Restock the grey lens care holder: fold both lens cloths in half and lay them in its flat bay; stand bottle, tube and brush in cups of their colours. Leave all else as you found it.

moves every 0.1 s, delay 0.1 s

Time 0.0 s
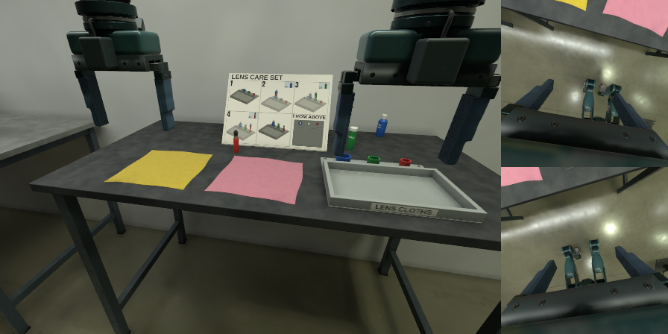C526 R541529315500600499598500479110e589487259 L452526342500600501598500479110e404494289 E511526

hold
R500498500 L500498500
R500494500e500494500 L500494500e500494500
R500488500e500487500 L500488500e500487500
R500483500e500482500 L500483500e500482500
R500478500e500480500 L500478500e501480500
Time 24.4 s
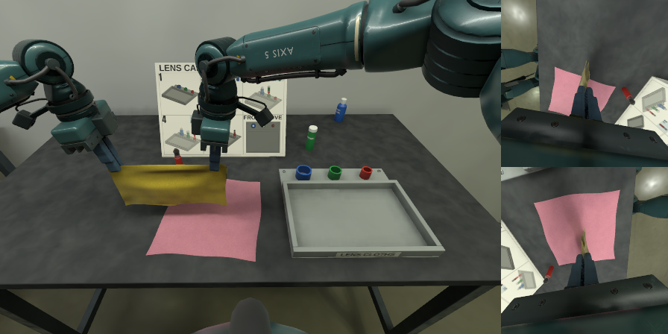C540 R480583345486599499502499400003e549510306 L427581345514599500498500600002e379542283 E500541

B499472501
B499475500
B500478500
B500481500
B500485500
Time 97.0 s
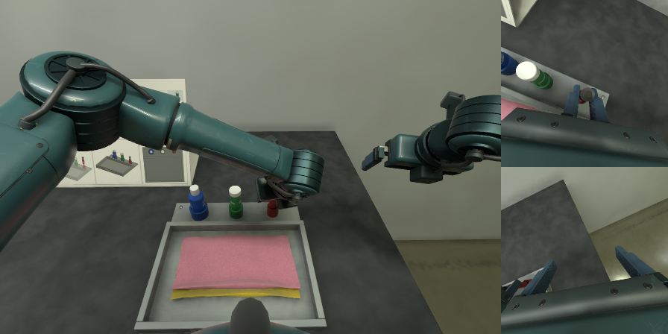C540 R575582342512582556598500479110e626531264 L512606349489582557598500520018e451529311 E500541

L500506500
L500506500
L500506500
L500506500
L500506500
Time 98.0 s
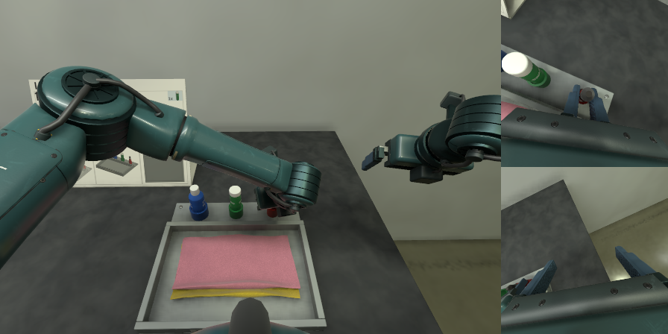C540 R575582342512582556598500479110e626531264 L512612349489582557598500521018e452533312 E500541

L500505500
L500507500
hold
L500501501
L500501500499500500500
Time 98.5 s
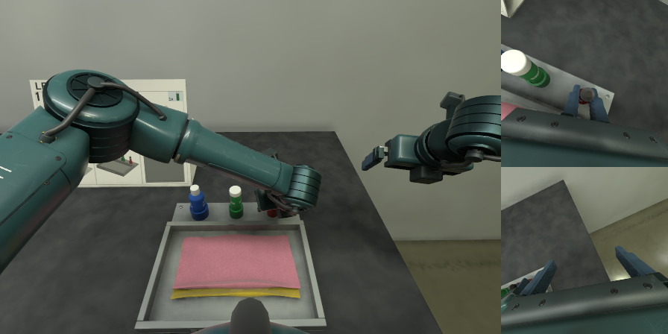C540 R575583342512582556598500479110e626531264 L512613349488581557598500521018e453533312 E500541

hold
hold
hold
hold
L500501500500500500517
hold
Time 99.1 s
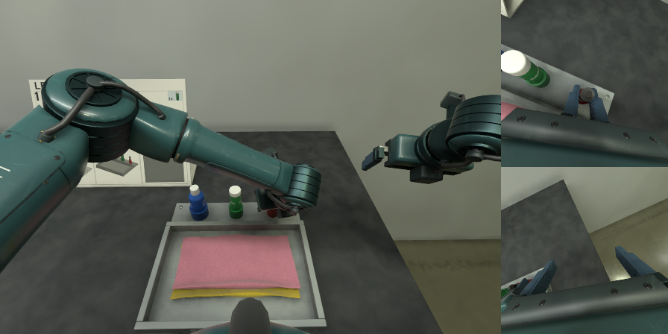C540 R575582342512582556598500479110e626531264 L512613349488581557598500521024e453533312 E500541

hold
hold
hold
hold
L500489496
L501477490
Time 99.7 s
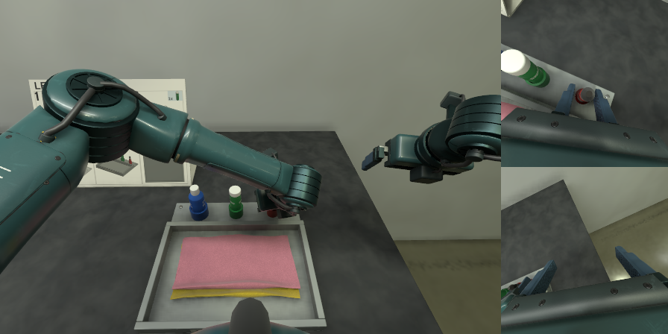C540 R575582342512582556598500479110e626531264 L512611348488581557598500521035e453532312 E500541

L502468486
L501464483499500500509
L496468484
L491477486500500500522
L486483487
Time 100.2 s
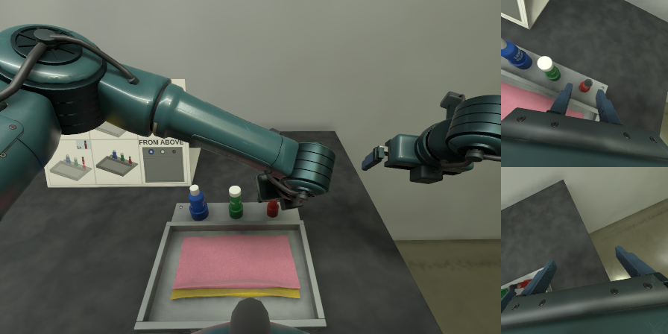C540 R575582342512582556598500479110e626531264 L511595340489582557598500520053e448521310 E500541

L482486488500500501519
L479488488
L478488487500499500519
L478488487
L479488488500500500519
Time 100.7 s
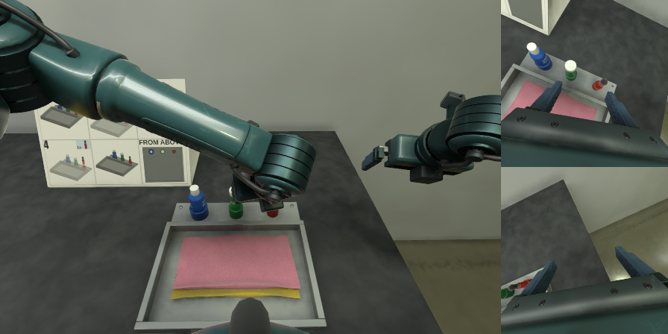C540 R575582342512582556598500479110e626531264 L499587333488581557598500521086e437514308 E500541

L478488488
L478488487500500500515
L481490488
L484491491
L491495495
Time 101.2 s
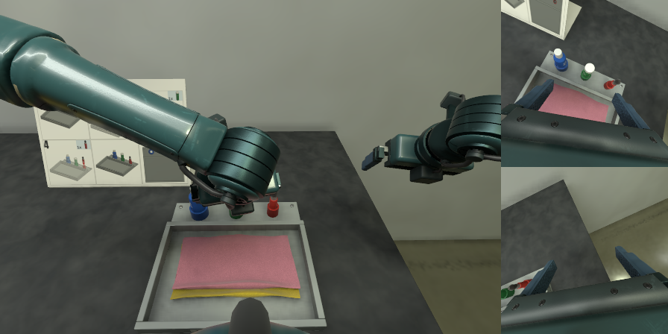C540 R575582342512582556598500479110e626531264 L488581326489581557598499520110e426509305 E500541

hold
L500500500
hold
hold
hold
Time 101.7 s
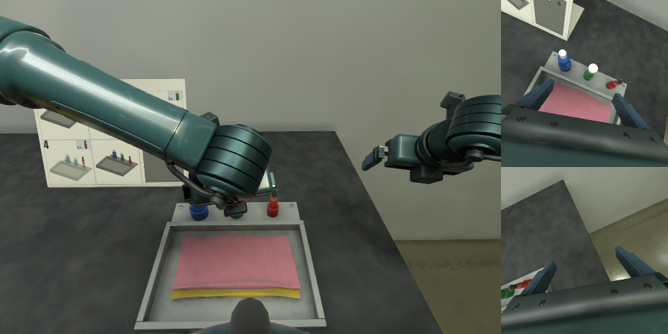C540 R575582342512582556598500479110e626531264 L488581326488581557598500521110e425509305 E500541

hold
hold
hold
hold
hold
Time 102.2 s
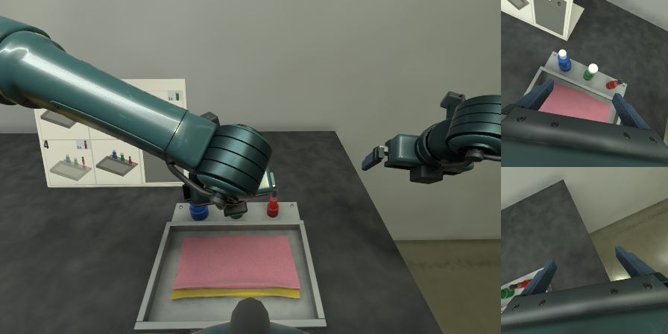C540 R575582342512582556598500479110e626531264 L488581326488581557598500521110e425509305 E500541

done
